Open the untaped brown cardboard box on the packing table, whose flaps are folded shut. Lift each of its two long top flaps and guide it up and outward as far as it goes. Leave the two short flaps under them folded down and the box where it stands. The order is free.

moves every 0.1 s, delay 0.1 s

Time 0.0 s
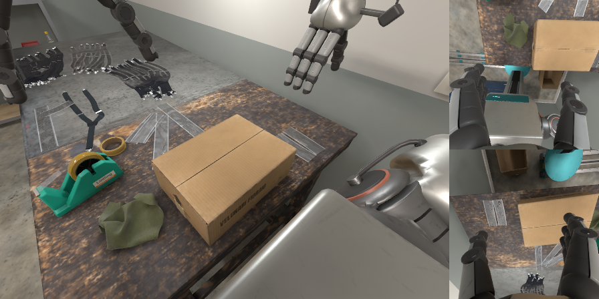C544 R555544351500600500422500437126t500425645i523574647m500574647r477574647e620501301 L463522306500600500578500563126t500576645i523426647m500426647r477426647e417482238 E460544

hold
B500500496
B500500487
B500500473
B500500460
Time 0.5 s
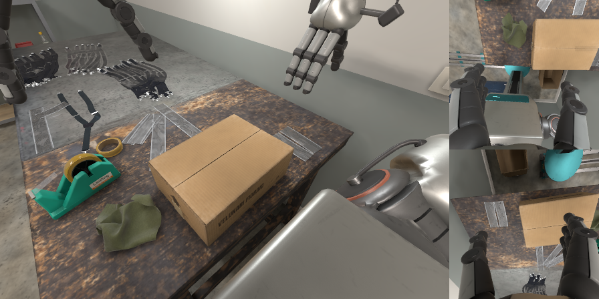C544 R555544351500600500422500437126t500425645i523574647m500574647r477574647e621500301 L463522306500600500578500563126t500576645i523426647m500426647r477426647e418481238 E460544

B500500449
B500500439
B500500432
B500500427
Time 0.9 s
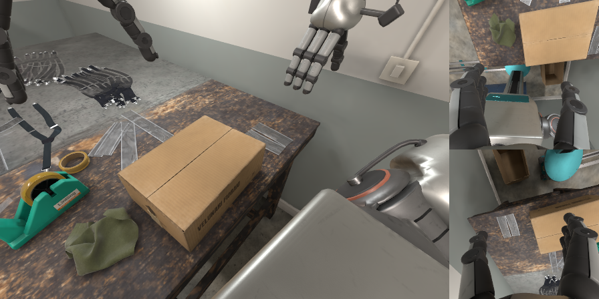C544 R555544351500600500422500437126t500425645i523574647m500574647r477574647e620501301 L463522306500600500578500563126t500576645i523426647m500426647r477426647e418482238 E460544

B500500425
B500500426
B500500429
B500500434
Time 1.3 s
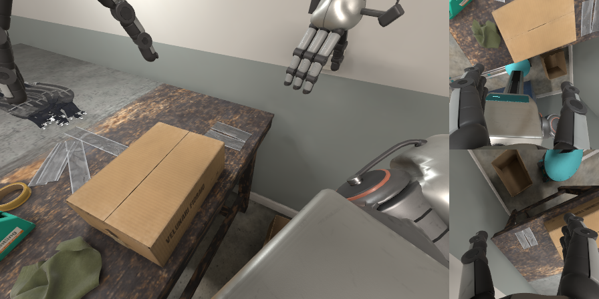C544 R555544351500600500422500437126t500425645i523574647m500574647r477574647e620501301 L463522306500600500578500563126t500576645i523426647m500426647r477426647e417481238 E460544

B500500441
B500500451
B500500462
B500500475
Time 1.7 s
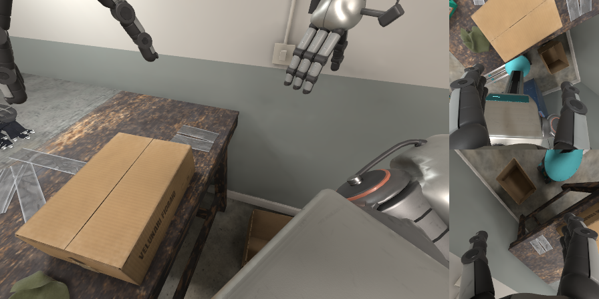C544 R555544351500600500422500437126t500425645i523574647m500574647r477574647e620501301 L463522306500600500578500563126t500576645i523426647m500426647r477426647e417482238 E460544

B500500489
hold
hold
B500500499 E505500
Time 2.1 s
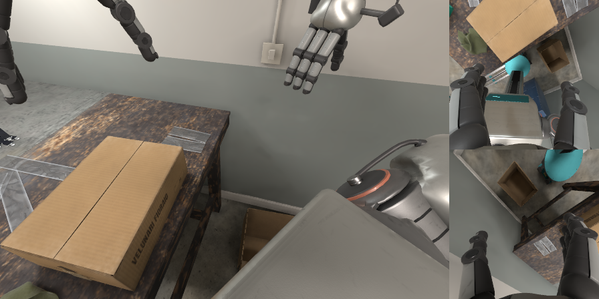C544 R555544351500600500422500437126t500425645i523574647m500574647r477574647e620501301 L463522306500600500578500563126t500576645i523426647m500426647r477426647e418482238 E460544

E525498
E557495
E590492
E615490
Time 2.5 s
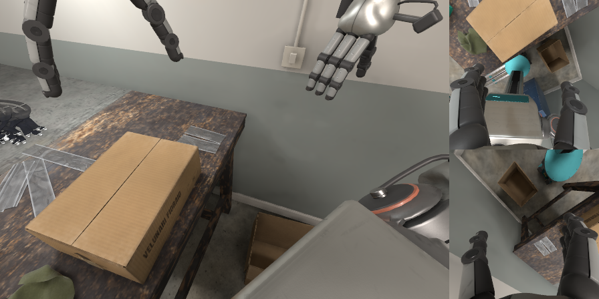C543 R578544339500600500412500453126t500425645i523574647m500574647r477574647e632501277 L479522312500600500588500547126t500576645i523426647m500426647r477426647e421482254 E472543

E625489
E619489
E596491
E561494
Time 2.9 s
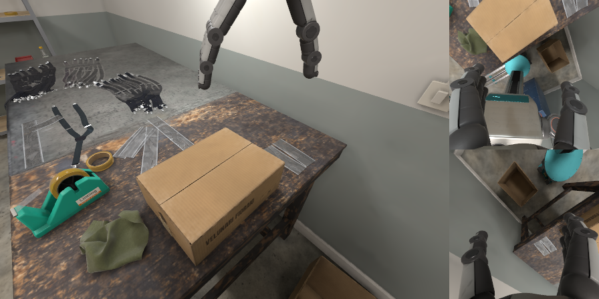C541 R621545293500600500400500497126t500425645i523574647m500574647r477574647e643502214 L520523313500600500600500503126t500576645i523426647m500426647r477426647e443483286 E498541

hold
hold
hold
hold
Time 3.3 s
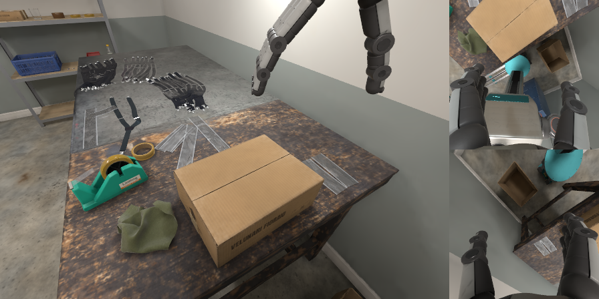C540 R630546274500600500401500512126t500425645i523574647m500574647r477574647e639502192 L533524309500600500599500488126t500576645i523426647m500426647r477426647e453483295 E507540

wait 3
Li500496498r500496498
Li500487494r500487494
Li500481490r500481490
Li500477486r500477486
Li500483488r500483488
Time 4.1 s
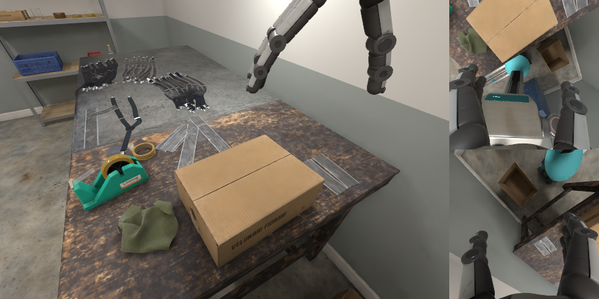C540 R630546274500600500401500513126t500425645i523574647m500574647r477574647e639502192 L533524309500600500599500488126t500576645i523411639m500426647r477411639e453483295 E507540

Li500490492
hold
hold
R494501504501501501500 L495503501500494500500t500498500m500502500
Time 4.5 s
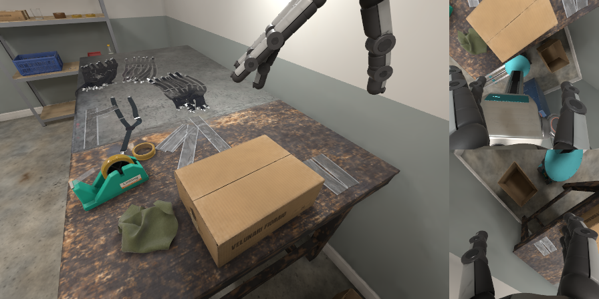C540 R630546274500600500401500513126t500425645i523574647m500574647r477574647e639502192 L533524309500600500599500488126t500576645i523399631m500426647r477398630e453483295 E507540

R487502510502502503500 L489506503500486499500t500492500m500508500
R478503517503503505500 L481510505499478498500t500488500m500512500
R471504522504504507500 L475514507499471497500t500489500m500511500
R468505525504505507500 L473517507499468497500t500491499m500511499e468495496
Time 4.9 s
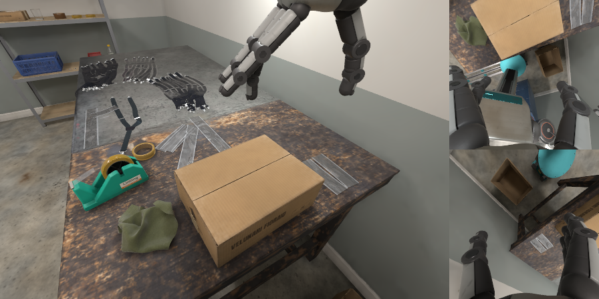C540 R621547280493600504402493517126t500425645i523574647m500574647r477574647e639501197 L526528311503600500598497519109t500565645i523400631m500438647r477398630e443482295 E507540

R468506525504505507500 L474518506498467497500t500493500m500511500e470495494
R469506524504504508500 L477519506498467498500t500494500m500511500e472497494
R470506524505504508500 L478520506497467498500t500494500m500512499e474498495
R470507524505505508500 L478522506497467497500t500493499m500512495e475498494
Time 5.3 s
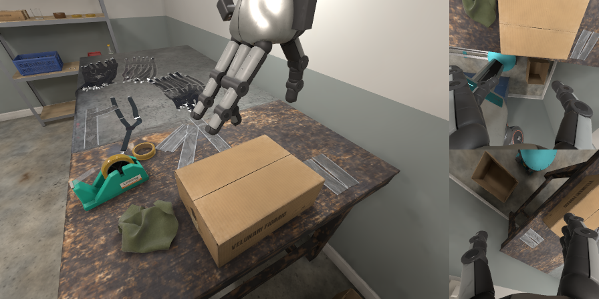C540 R608550291484598510404482523126t500425645i523574647m500574647r477574647e639498205 L516536314507600499577495564088t500557646i523400631m500452646r477398630e431481293 E507540

R469508525504505508500 L478523506497468497500t500492500m500512490e476500495
R468508524504505508500 L478523505496468498500t500492500m500513486e476506502
R468509524504504509500 L480523505496467498500t500491498m500509489e477507503
R469509525504504509500 L481524505496467498500t500491495m500503494e478509504
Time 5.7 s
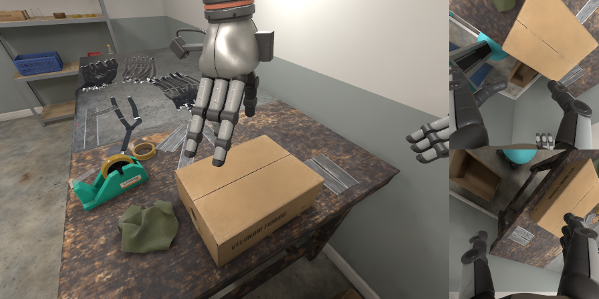C540 R596553300475595516408471528126t500425645i523574647m500574647r477574647e639495211 L508545316511599498543497590065t500550645i523400631m500467634r477398630e423482292 E507540

R470510524504505508500 L482524505495468498500t500490491m500502498e477512506
R470510524504505508500 L482525505495468498500t500490488m500501499e477515509
R469510524504504509500 L482526504495467498500t500489489e479513507
R469511524503504509500 L484527504494467498500t500492498i500499499m500508497r500501501e480514507
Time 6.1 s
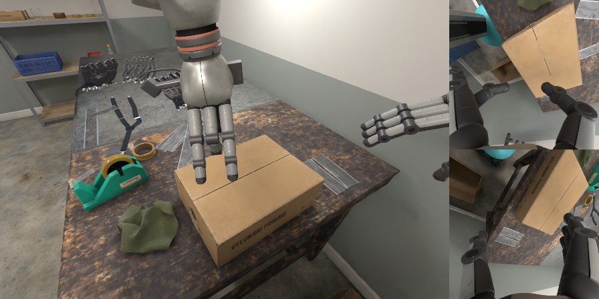C540 R582557311465591523414459532126t500425645i523574647m500574647r477574647e638493221 L500556318515599498495503600049t500536635i523400631m500470631r477398630e413486295 E507540

R470512524503504509500 L485527504494468498500t500504503i500498498m500501500r500500499e482514506
R470513524503504509500 L486527504494468498500t500502500m500498501e482516507
R471513523503504509500 L486528504493468498500t500499495e481519509
R471514523503504509500 L487528503493468498500t500496497i500498498m500505498r500498499e481524512
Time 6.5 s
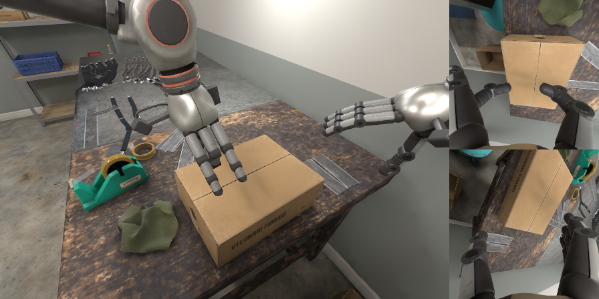C540 R567563323455584529423447536126t500425645i523574647m500574647r477574647e636493237 L493570320520598498443514581045t500534632i523400632m500471631r477401633e403495299 E507540

R470515524503504509500 L488529503493468498500t500501499i500497497m500499500r500496497e482524512
R471517523503504509500 L490529503492468498500t500499499i500497497m500502499e484523511
R472518522503504509500 L490530503492468498500i500496496m500497501e485524510
R473520521503504509500 L492530502492468498500i500497498e487522508
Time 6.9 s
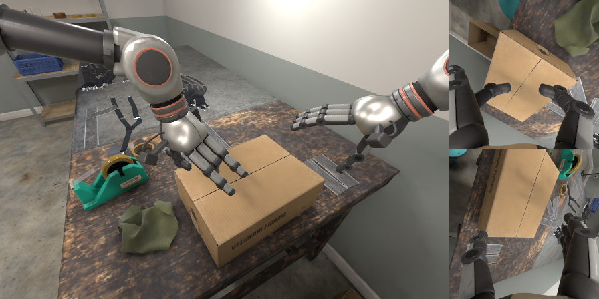C540 R555570333446577534433436538126t500425645i523574647m500574647r477574647e634497250 L488583321524597497413523544042t500532630i523401632m500472630r477399630e396506303 E507540

R474522520503504509500 L493529501492470498500r500498498
R479521517502502506500 L495526500494479499500i500497497
R485519512501501503500 L497520501497489499500
R491514507 L498513500
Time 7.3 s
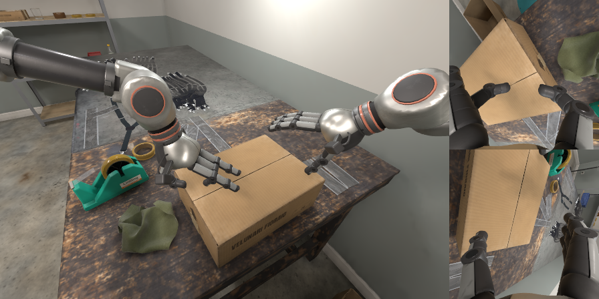C540 R545579340441572538440430539126t500425645i523574647m500574647r477574647e633503263 L486594322527596497405528511044t500532629i523398630m500471630r477399631e394510305 E507540

R495510504 L499509499
hold
L500501500
hold
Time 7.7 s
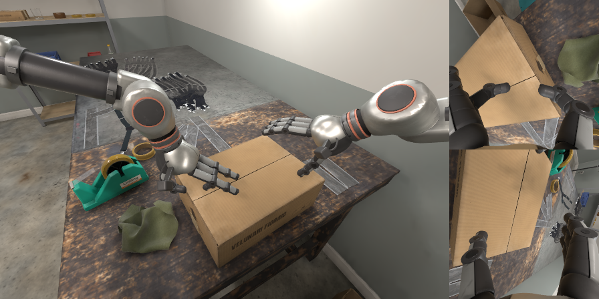C540 R544581341441571538440430539126t500425645i523574647m500574647r477574647e632504265 L486596322528596497405528511044t500532629i523397629m500471630r477399631e393511306 E507540

R500500500
R500501500
R499506502 L500502502
R499511503 L501506503
R499515504500501501500 L501510505
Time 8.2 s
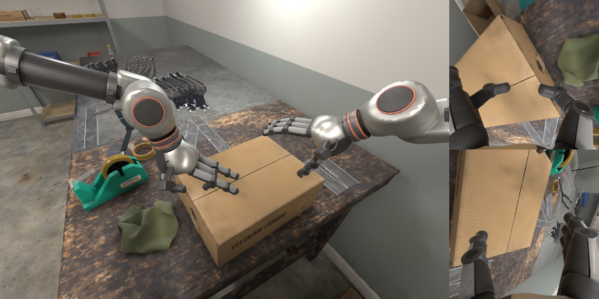C540 R544582342441571538440430539126t500425645i523574647m500574647r477574647e632505266 L486597322528596497405528511044t500532629i523397629m500471630r477399631e394512306 E507540

R499517503 L501513506
R500514502 L501513504500500501500
R500510500 L501511502
R500508500501500500500 L500507501
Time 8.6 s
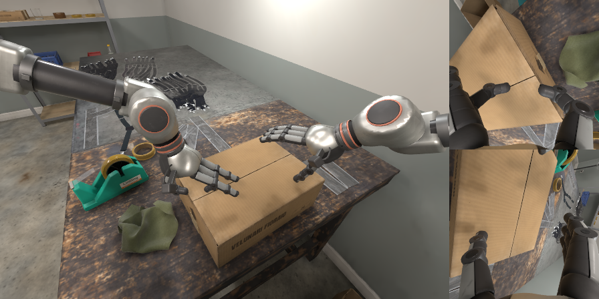C540 R543589343441571539441429539126t500425645i523574647m500574647r477574647e633509269 L486601324527596497404527511044t500532629i523397629m500471630r477399631e395514308 E507540

R500509500 L500505500
R500506500
hold
hold
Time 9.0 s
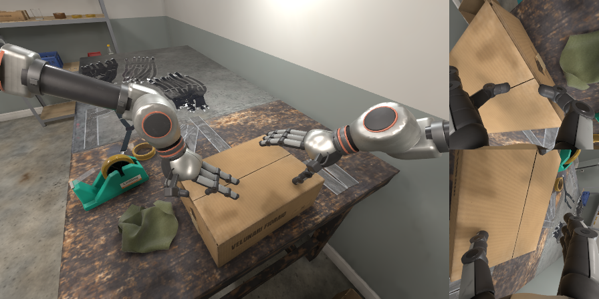C540 R544591343441571539441429539126t500426646i523574647m500574647r477574647e633510271 L486604324527596497404527511044t500532629i523397629m500471630r477399631e396515310 E507540

Rt500497499
hold
L500503501
R499505500t500496498 L500507501
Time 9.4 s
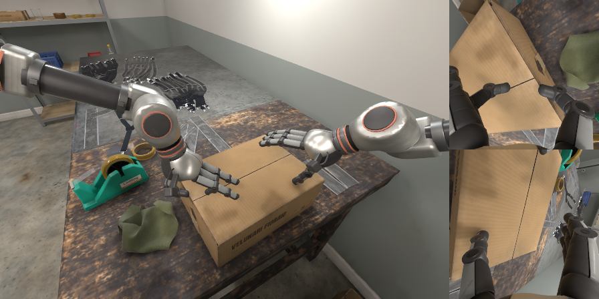C540 R544591343442571539441430539126t500426646i523574647m500574647r477574647e632510271 L486604324527596497404527511044t500532629i523397629m500471630r477399631e396515310 E507540

L500510501
L500509501
R499505501t500495498 L501506502499500499500
Rt500494498 L502502502
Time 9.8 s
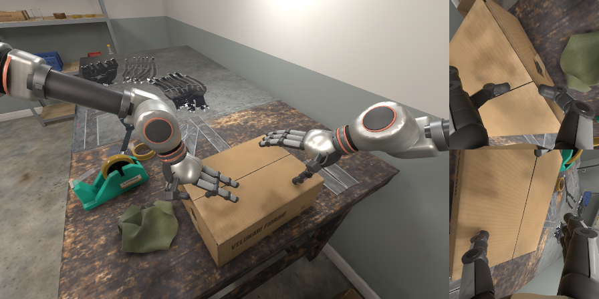C540 R544592343442571539440430539126t500427646i523574647m500574647r477574647e632509271 L486608324527596497404527511043t500532629i523397629m500471630r477399631e397516311 E507540

Rt500494497 L503501503
Rt500494497 L504501503
Rt500494497 L504501503
Rt500493497 L503499502
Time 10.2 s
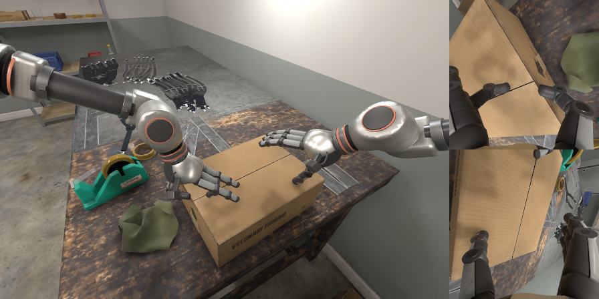C540 R544592343442572539440430539126t500426646i523574647m500574647r477574647e632509272 L487607325527596496404528511044t500532629i523397629m500471630r477399631e397517312 E507540

L502497502
L501494502
Rt500493496 L501490503
Rt500492496 L501488503
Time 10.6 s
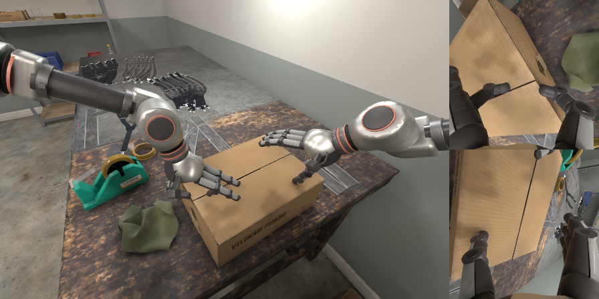C540 R544591343442572539440430539126t500426646i523574647m500574647r477574647e632509271 L487605325528596496405528511045t500533630i523397629m500471630r477399631e397516311 E507540

L500487504t500498499
L500487505
L500488505t500497499
Rt500492496 L500489505
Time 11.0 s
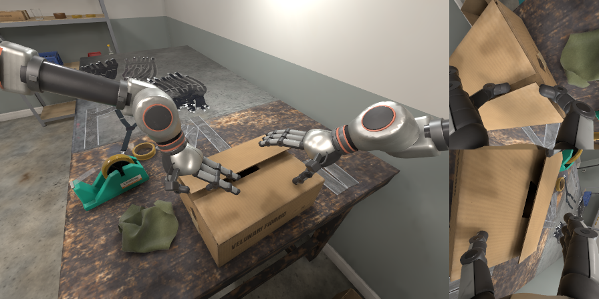C540 R544591343442571539440430539126t500425645i523574647m500574647r477574647e632509272 L487601326528596496405528511045t500533629i523397629m500471630r477399631e396515310 E507540

Rt500491496 L500492505t500497499
hold
hold
Lt500497499
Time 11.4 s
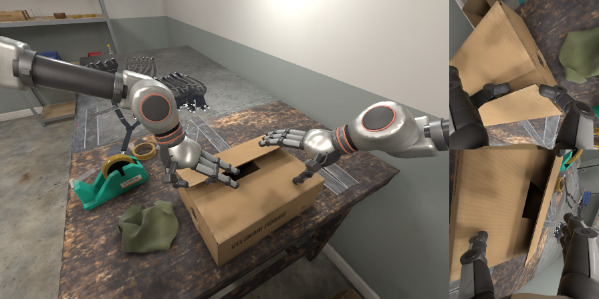C540 R544591343442571539440430539126t500425645i523574647m500574647r477574647e632509272 L486598327528596496405528511044t500532629i523397629m500471630r477399631e395514309 E507540

hold
Rt500491496 L500502499
L496505495
L495510493t500497499
Rt500490495 L498516495t500500501
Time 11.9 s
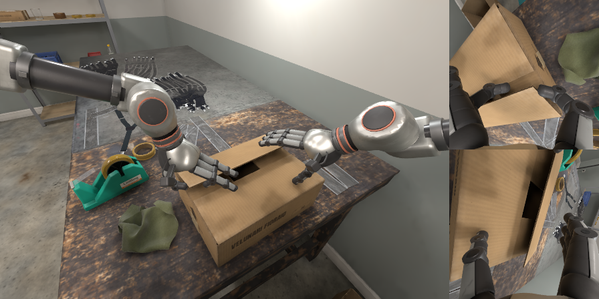C540 R544591343442571539440430539126t500426646i523574647m500574647r477574647e632509271 L485600325528596496405528511042t500530628i523397629m500471630r477399631e393515308 E507540

L503517499t500501501
L508511503t500502501
Rt500490495 L513504508e515497507
L516500511t500501500
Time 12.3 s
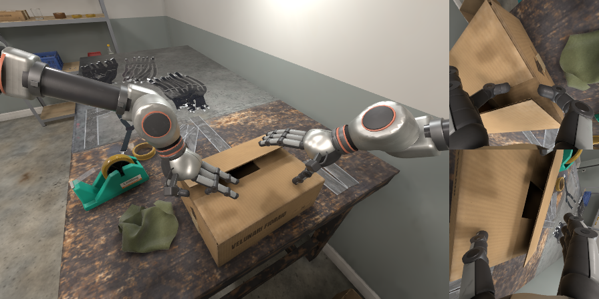C540 R544591343442571539440430539126t500425645i523574647m500574647r477574647e632509271 L487604325528596496405528511043t500531629i523397629m500471630r477399631e396516310 E507540

Rt500489495 L513494510
L507489507
L502484506
Rt500489493 L499481507
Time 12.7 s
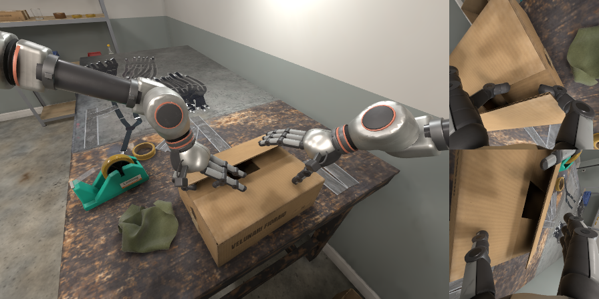C540 R544591343442571539440430539126t500425646i523574647m500574647r477574647e632509271 L491600329528596496405528511044t500532629i523397629m500471630r477399631e400514312 E507540

Rt500489493 L496478509
L494475513
L492474517
L489476520
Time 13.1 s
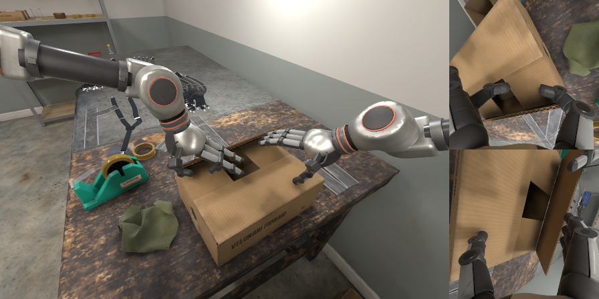C540 R543591343442571539440430539126t500425644i523574647m500574647r477574647e632509271 L489591333528596496405528511044t500532629i523397629m500470630r477399631e397512309 E507540

Rt500489495 L487479523t500499499
L486482526
L485486528t500499499
L483491530t500499500e495510503
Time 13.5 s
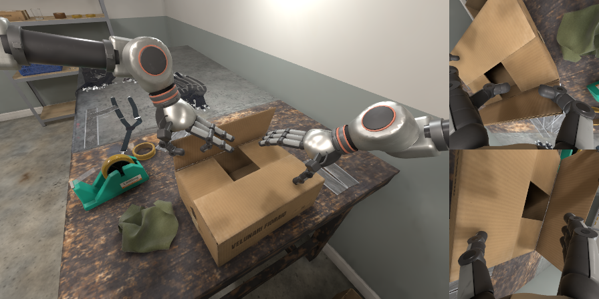C540 R543591343442571539440430539126t500425644i523574647m500574647r477574647e632509271 L482582344528596496405528511043t500532628i523397629m500470630r477399631e394513307 E507540

Rt500489495 L482496531e494515505
L481501532
L481506532
L482510531t500501500
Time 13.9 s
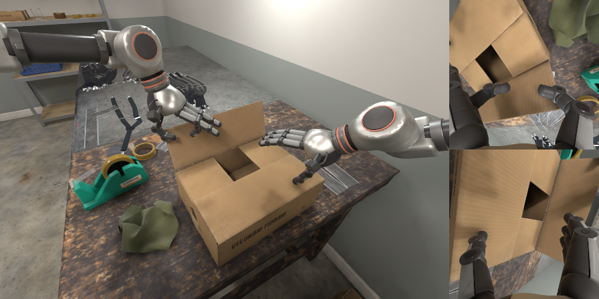C540 R544591343442571539440430539126t500424645i523574647m500574647r477574647e632509271 L475581356528596496405528511043t500531628i523397629m500470630r477399631e392518309 E507540

L485514528
L487517524
L489517519
L492515514
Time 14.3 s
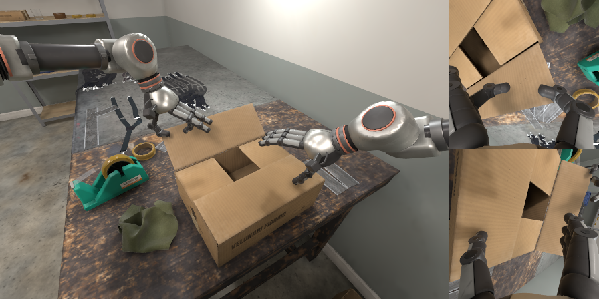C540 R543591343442571539440430539126t500425645i523574647m500574647r477574647e632509271 L467588368528596496405528511043t500532628i523397629m500470630r477399631e392524312 E507540

L496511509
L498507506
L500504504
L500502502
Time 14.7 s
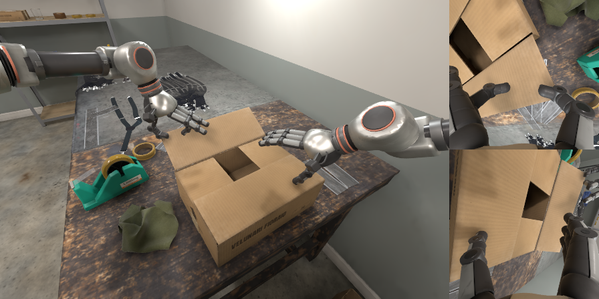C540 R543591344442571539440430539126t500425645i523574647m500574647r477574647e632509272 L466591371528596496405528511043t500532628i523397629m500470630r477399631e393526313 E507540

Lt500500501
hold
hold
R502496499 L507493496500502499500t500501501
R504484499 L517485490499503499500
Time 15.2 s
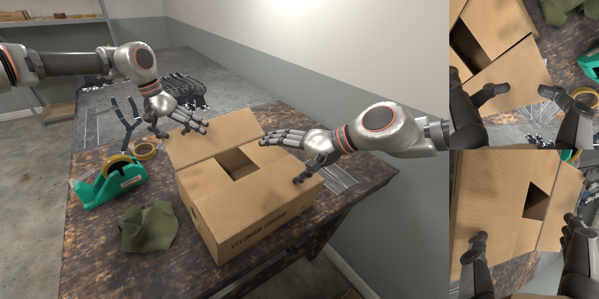C540 R544591343442571539440430539126t500420643i523574647m500574647r477574647e632509271 L466590370528596496405528511043t500531629i523397629m500470630r477399631e393525313 E507540

R508465499t500496499 L533480483498506497500
R513453498t500506503e506483473 L548480478498509494500
R517449497t500509505e507484470 L556486478497510493500
R519450498e506486470 L559494481497510493500t500500499
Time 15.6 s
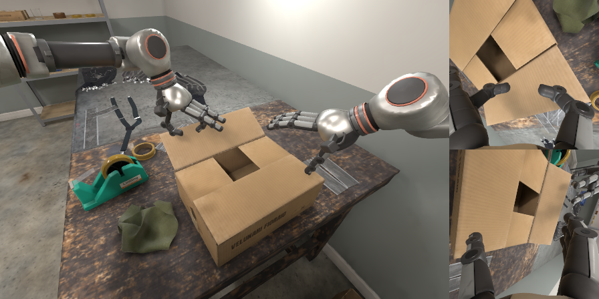C540 R548575343441570540441429539126t500418642i523574647m500574647r477574647e634504263 L482583363533594491408534520044t500532629i523397629m500470630r477399631e397523315 E507540

R521451499t500504502e505488471 L560502484497510493500
R522452498e505491473 L560507485498510492500
R524453497 L559514484498510492500
R525455497t500501500 L555520484498509492500
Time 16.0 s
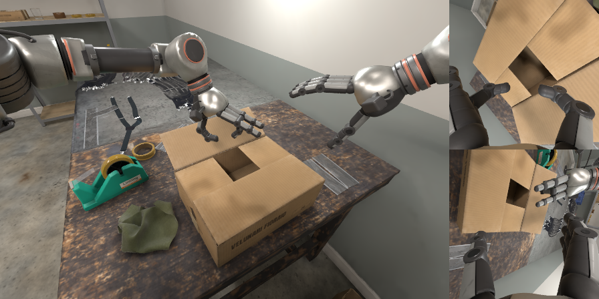C540 R557554341441570539441429539126t500423645i523574647m500574647r477574647e636499250 L508584355540590482416544532043t500532629i523397629m500470630r477399631e411525321 E507540

R523462497 L543524486498508493500
R520471498 L530525490499506494500
R515481500 L516522493500504495500
R509489500 L507516496500502497500
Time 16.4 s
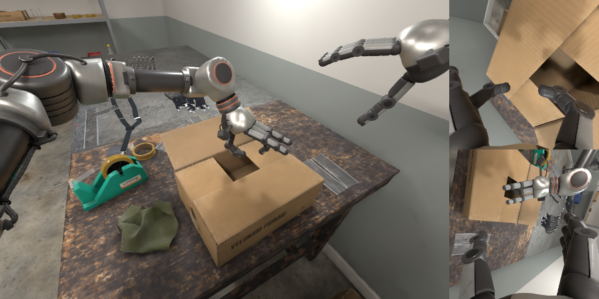C540 R567538340441570539441429539126t500424645i523574647m500574647r477574647e637496241 L525594349546585475425552540043t500532629i523397629m500470630r477399631e424536327 E507540

R504496499 L502508498
L500503499
R500500500
hold
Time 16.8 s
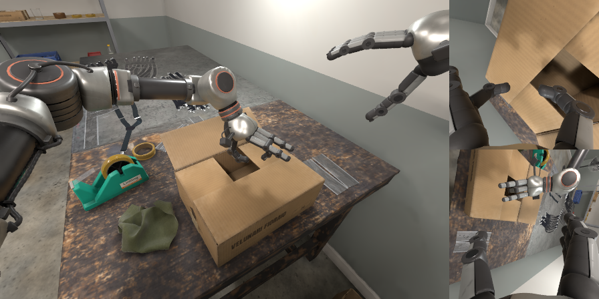C540 R568537340441570539441429539126t500424645i523574647m500574647r477574647e638496240 L526597348546585474425553540043t500532629i523397629m500470630r477399631e424538328 E507540

hold
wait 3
R500500501 L499500501
hold
L500500500
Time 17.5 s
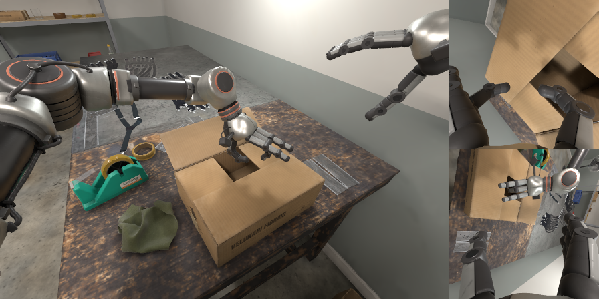C540 R568537340441570539441429539126t500424645i523574647m500574647r477574647e637496240 L526597348546585474425553540043t500532629i523397629m500470630r477399631e424538328 E507540

hold
L501507499
L502520497500501499500
L503529496e501511502
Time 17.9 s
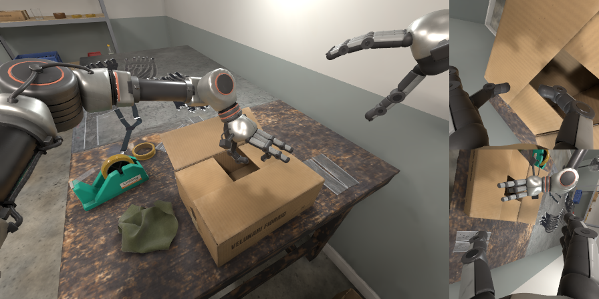C540 R568537340441570539441429539126t500424645i523574647m500574647r477574647e637496241 L526601348547585474426553541043t500532629i523397629m500470630r477399631e424540328 E507540

L503530497e503510502
L504523494e503510502
L506514489
R500500499 L509506485501500500500
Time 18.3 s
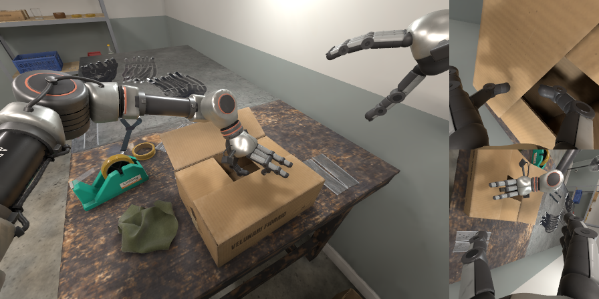C540 R568537340441570539441429539126t500424645i523574647m500574647r477574647e637496240 L528610345547584474426554541043t500532629i523397629m500470630r477399631e425543329 E507540

L511502481
L510495484
L505487492
L502481497
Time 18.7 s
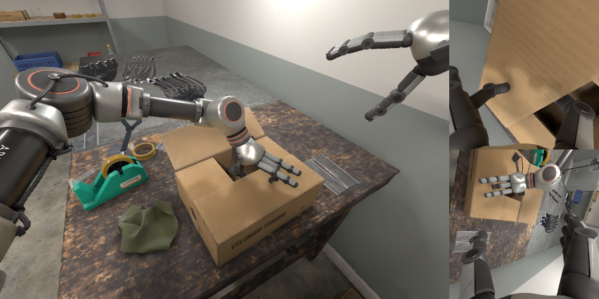C540 R568537340441570539441429539126t500424645i523574647m500574647r477574647e637496240 L532609339547585475426553541043t500532629i523397629m500470630r477399631e427542329 E507540

L501476498
L502472496
L504470493
R500500500 L507469489
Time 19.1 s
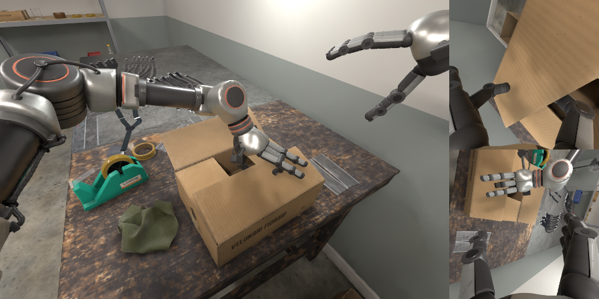C540 R568537340441570539441429539126t500424645i523574647m500574647r477574647e638496240 L533599337547585475426553541044t500532629i523397629m500470630r477399631e427536328 E507540

L509469485t500500501
L511471482
L513475479
L515479476
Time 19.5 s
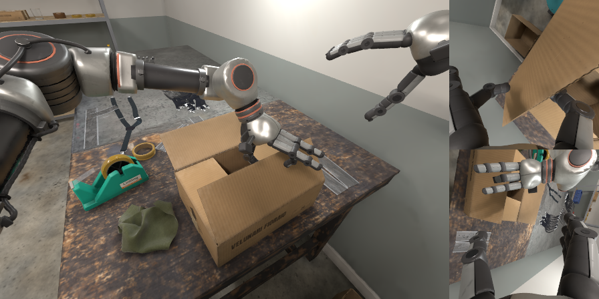C540 R568537340441570539441429539126t500424645i523574647m500574647r477574647e638496240 L537585329547585475426553541044t500532629i523397629m500470630r477399631e429526326 E507540

L516483474
L516487473
L517491472t500499499
L518496471
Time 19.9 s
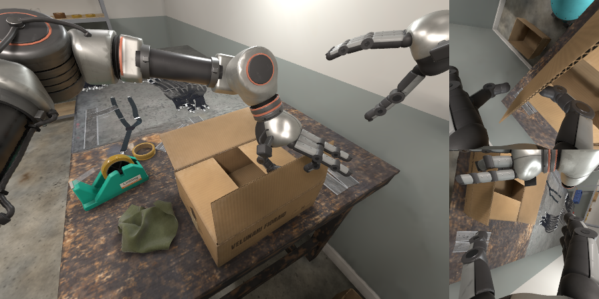C540 R568537340441570539441429539126t500424645i523574647m500574647r477574647e637496240 L545579317547585475426553541044t500532629i523397629m500470630r477399631e435520324 E507540

L518501470
L518506470
L518511471
L516514474
